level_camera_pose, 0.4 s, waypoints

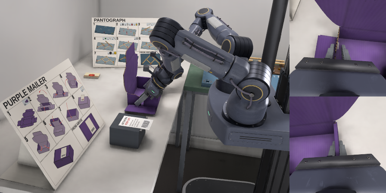R 35 655 1550, -62 78 12, 18 0 98, 10. L -2 649 1344, -64 76 10, 16 0 99, 24. Base. Camera 677, 2 42 91, 100 -4 0
R509664637438578512518500598010 L499662586436576510516500599024 B500500500

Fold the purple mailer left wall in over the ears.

R508665637435575512518500598009 L499662586435576510516500599009
